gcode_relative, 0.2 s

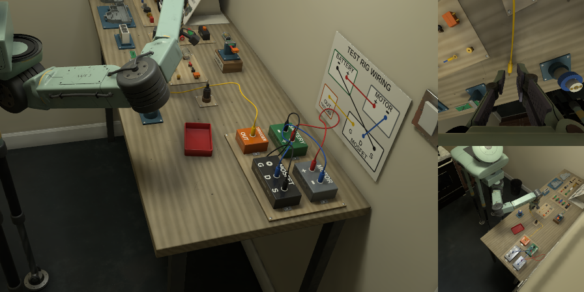R 619 124 85, -9 5 -99, -36 -93 -1, 21. Base. Camera 357 -1057 811, 28 72 -64, 95 -29 9

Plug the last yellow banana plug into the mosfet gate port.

G91 G1 X-1.6 Y3.3 Z-21.4 A-0.3 B1.8 C-0.1 S21.5
